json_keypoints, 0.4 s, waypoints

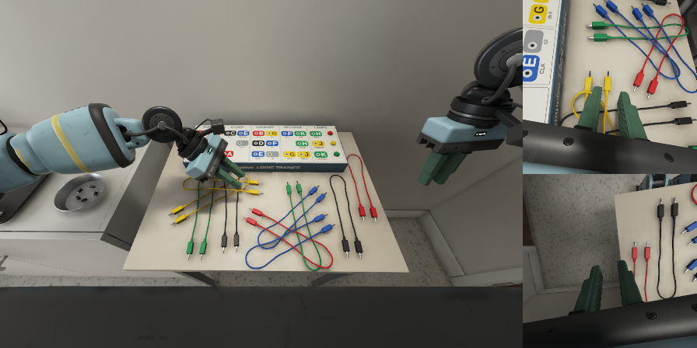R 414 -350 956, -30 -3 -95, -9 100 -1, 22. L 473 62 868, -14 -67 -73, -98 21 -1, 22. Base. Head 0 54. Camera 200 0 1263, 59 0 -81, 0 -100 0
{"right": {"points": [450.3, -345.8, 1070.8, 416.1, -370.5, 956.5, 412.3, -329.2, 956.3]}, "left": {"points": [489.1, 141.8, 956.2, 451.8, 66.4, 868.0, 493.2, 57.4, 868.4]}, "base": [0.0, 0.0, 0.000], "head": [0.001, 0.942]}

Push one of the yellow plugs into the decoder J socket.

{"right": {"points": [450.3, -346.0, 1071.1, 416.2, -370.7, 956.9, 412.4, -329.4, 956.6]}, "left": {"points": [482.8, 141.0, 935.5, 450.2, 59.6, 850.9, 492.1, 53.4, 851.3]}}
